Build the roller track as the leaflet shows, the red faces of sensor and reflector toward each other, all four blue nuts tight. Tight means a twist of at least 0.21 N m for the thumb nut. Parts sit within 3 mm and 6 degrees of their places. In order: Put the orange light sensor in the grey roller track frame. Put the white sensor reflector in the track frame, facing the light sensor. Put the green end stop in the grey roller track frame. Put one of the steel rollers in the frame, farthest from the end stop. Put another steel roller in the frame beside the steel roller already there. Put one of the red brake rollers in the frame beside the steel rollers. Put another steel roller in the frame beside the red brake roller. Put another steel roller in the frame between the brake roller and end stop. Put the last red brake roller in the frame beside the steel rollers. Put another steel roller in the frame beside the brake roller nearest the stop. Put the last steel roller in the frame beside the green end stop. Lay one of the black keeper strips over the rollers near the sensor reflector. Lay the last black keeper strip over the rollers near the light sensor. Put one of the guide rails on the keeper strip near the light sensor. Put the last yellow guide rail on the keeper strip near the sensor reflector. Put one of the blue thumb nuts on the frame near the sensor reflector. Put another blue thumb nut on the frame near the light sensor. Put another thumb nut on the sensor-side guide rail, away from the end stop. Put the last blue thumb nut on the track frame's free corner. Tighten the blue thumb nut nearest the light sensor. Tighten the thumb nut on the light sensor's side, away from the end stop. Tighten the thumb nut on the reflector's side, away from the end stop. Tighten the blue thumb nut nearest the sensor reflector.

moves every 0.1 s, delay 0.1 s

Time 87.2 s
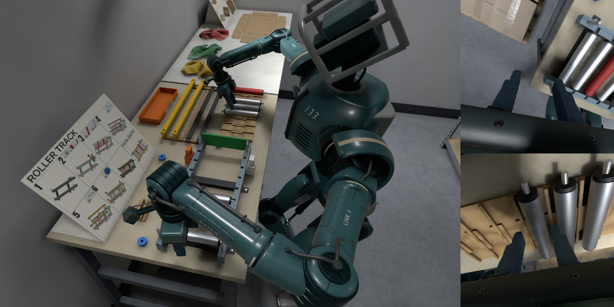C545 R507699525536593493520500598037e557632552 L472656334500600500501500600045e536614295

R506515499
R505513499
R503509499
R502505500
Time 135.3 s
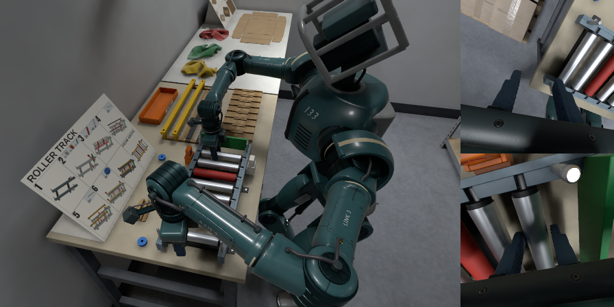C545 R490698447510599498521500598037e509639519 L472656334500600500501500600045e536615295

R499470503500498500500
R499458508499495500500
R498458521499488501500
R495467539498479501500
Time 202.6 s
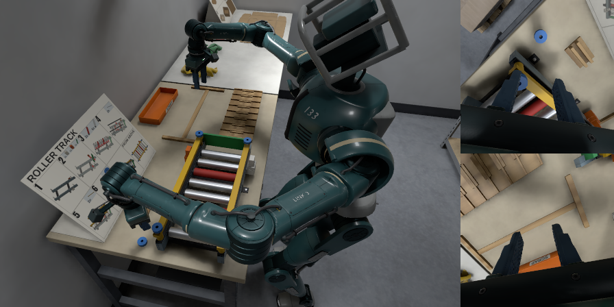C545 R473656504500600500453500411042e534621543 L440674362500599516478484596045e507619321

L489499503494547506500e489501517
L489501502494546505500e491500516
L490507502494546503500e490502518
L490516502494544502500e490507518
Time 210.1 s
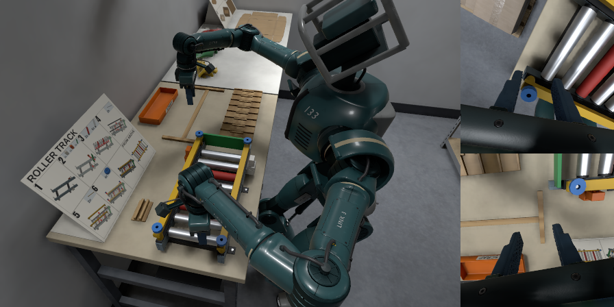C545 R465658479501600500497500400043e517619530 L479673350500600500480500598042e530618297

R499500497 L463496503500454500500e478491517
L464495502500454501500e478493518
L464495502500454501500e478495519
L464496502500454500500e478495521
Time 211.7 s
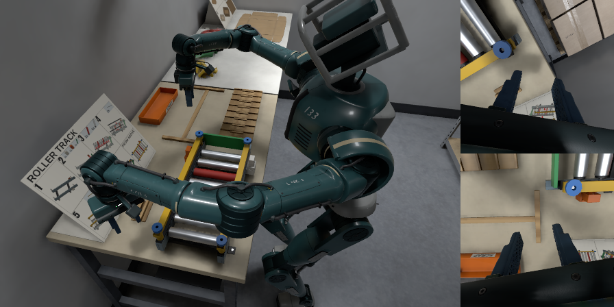C545 R465658478500600500498500400043e517620530 L433668354500600500418500443043e504613328

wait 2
B499500500
B491497500
L500499500 B478491500
B466486500
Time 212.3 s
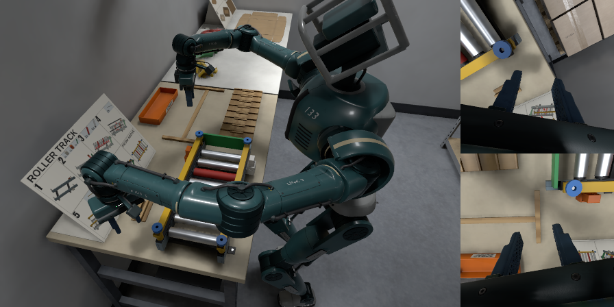C545 R466658479500600500498500400043e518620530 L434668354500600500418500443043e505613328

B463485500
B471488500
B485494500
R498502499500500499500
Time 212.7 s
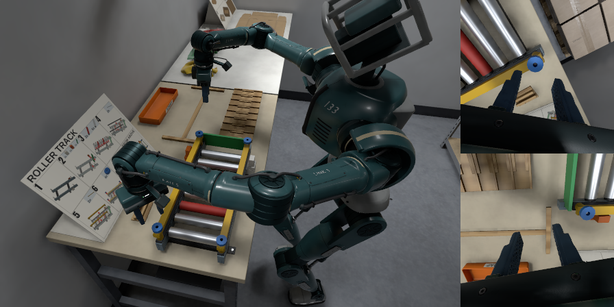C545 R481658485499600500498500400043e532620536 L449667360500600500418500443043e519613334

hold
hold
hold
hold
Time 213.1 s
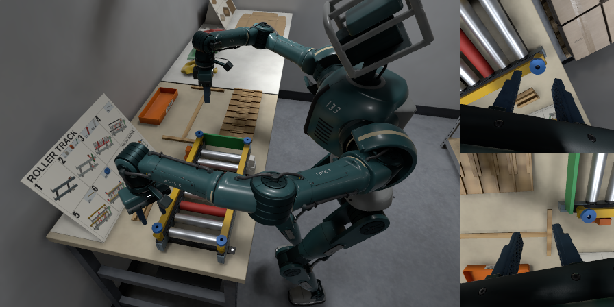C545 R481658485500600500498500400043e533620536 L449668360500600500418500443043e520613334

hold
R497504491500494500500 L500504499500493500500
R494508481500486500500 L500507498500487500500
R490513469500478500500 L500512498500488500500
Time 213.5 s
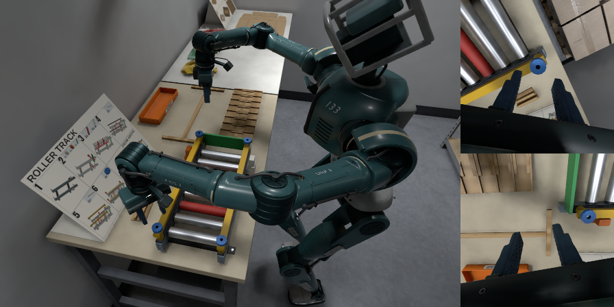C545 R481659483500600500502500400043e532620535 L449668360500600500420500440043e520614334

R487517462500473500500 L499515499500491500500
R487520459500471500500 L500514499
R488521463500474500500 L500510500500498500500
R491519472500480501500 L500505500
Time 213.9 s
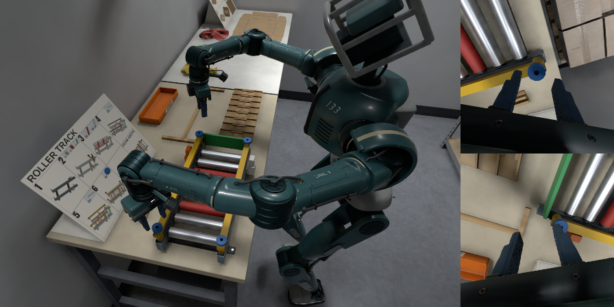C545 R476666468501600500538500408043e524622525 L449674359500600500429500429043e520616333

R494516482500487501500 L500503500
R497513491500493500500
R499510497
R500507499
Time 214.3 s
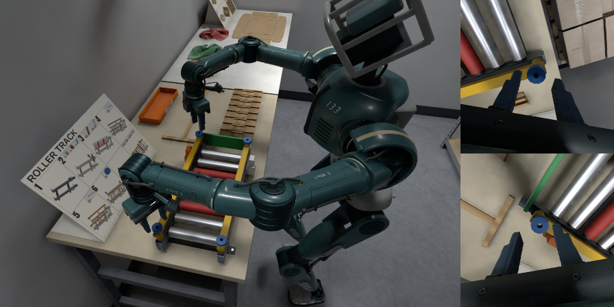C545 R473674459501600500558500418043e519626517 L449675359500600500430500429043e520617333

R500504500
hold
hold
hold
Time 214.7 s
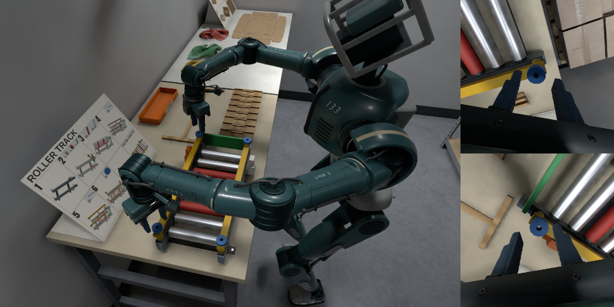C545 R473675459501600500558500418043e519626517 L449675359500600500430500429043e520617333

hold
R501509499500495501500 L499510502499495500500
R501517499500491501500 L498518503499491500500
R501517499500493500500 L499518502
R500513499 L500513500500498500500
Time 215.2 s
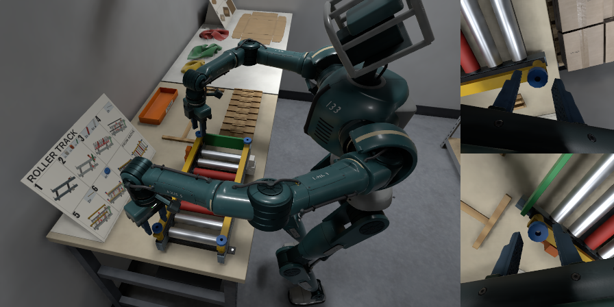C545 R473680459500600500564500424043e520629518 L449681360500600500436500423043e519620334

R500509500 L500509499
R500506500500500500477 L499506500500500500476
hold
L500500500
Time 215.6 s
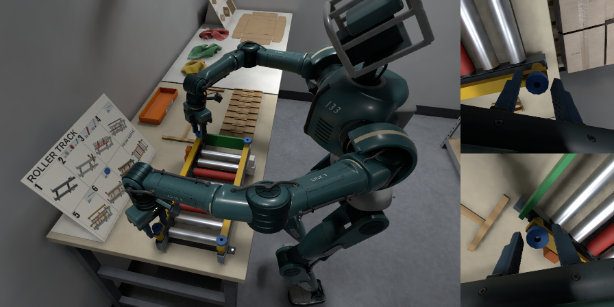C545 R473683459500600500565500424036e520630518 L448684360500600500436500423036e519621334

hold
hold
hold
R500500500500504500500 L501500499500504500500
R500500500500525501500 L501500499500524500500e501497499
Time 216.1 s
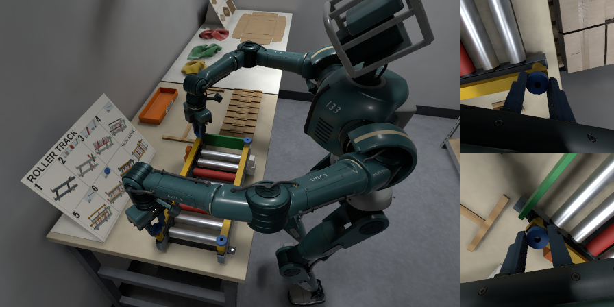C545 R473683459500600500564500423028e520630518 L448684360500600500435500424028e519621334

R500500500500547501500 L500500499500546500500
R500500501500557501500 L500500499500557500500
R500500501500559501500 L500500499500560500500
R500500501500560501500 L500500499500560499500e500500501
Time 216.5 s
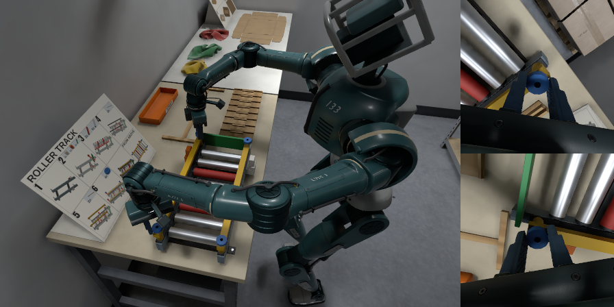C545 R473683459500600500513500401028e520631518 L449684360500600500405500469028e519621334

R500500501500559501500e499498499 L500500499501559499500
R500500501499560501500 L499500499501560500500
R500500501499560501500 L499500499500560500500
R500500501500559501500 L499500499500559500500e499500501
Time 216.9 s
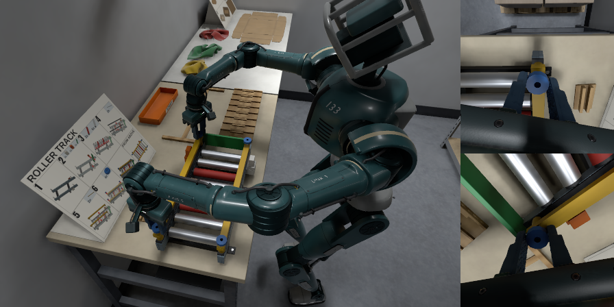C545 R473683458500600500424500435028e520631518 L449684360500600500423500564028e519623333

R500500502500560501500 L499500499500560500500
R500500502500560501500 L499500500500560500500
R500500502500560501500 L500500500500559500490
R501500502500559501500 L500500500500559500500e500499500
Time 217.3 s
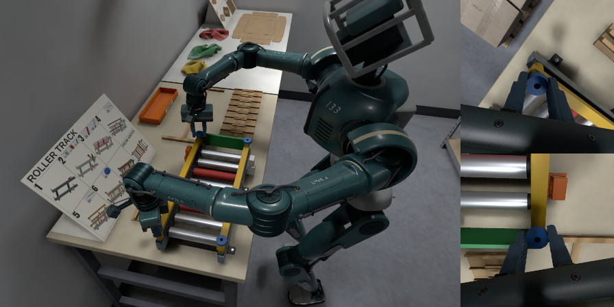C545 R473683458500600500400500507028e519631517 L449684360500600500490500599027e519623333

R501500502500559501500 L500500500500559499500
R501500502500560501500 L500500500500560499500
R501500502501560501500 L500500500501560500500
R502500501501559500500 L500500500501559500500e499499500
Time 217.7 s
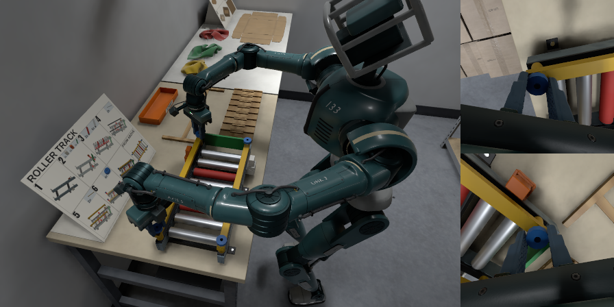C545 R473683458499600499443500582028e520632518 L449684360500600499571501571027e519624333

R502500501500560500500 L500500500501560499500
R502500501500560500500 L499500500501560499500
R502500501500560500500 L499500500501560499500
R502500500500560500500 L499500500501560500500e499499501
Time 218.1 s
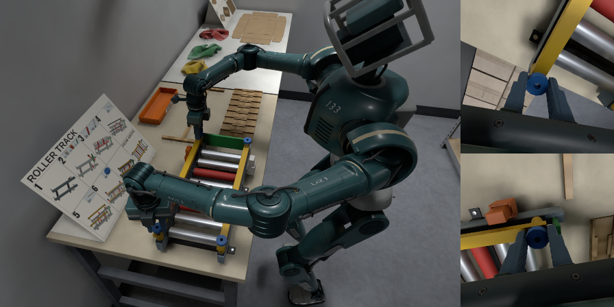C545 R473683459499600500527500596028e520633518 L449684360500600499600500490027e519624333

R502500500500559500500 L499500500501559500500
R502500500499559501500 L499500500500559500500
R502500500499560501500e500499501 L499500500501560500500
R501500500500559501500 L499500500501559499500
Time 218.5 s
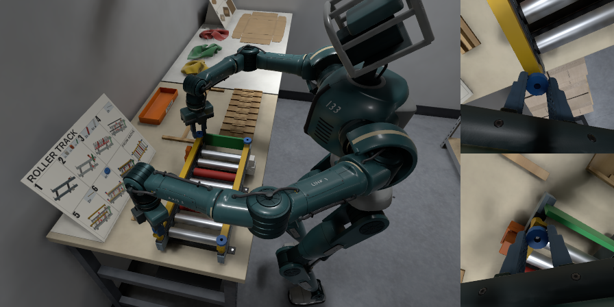C545 R473683459499600500592501540028e520634517 L449684360500600499555500417027e519625333

R501500500500555500500 L499500500500555500500
R501500500500535500500 L499500500500536500500e500497501
R501500500500513500500
hold
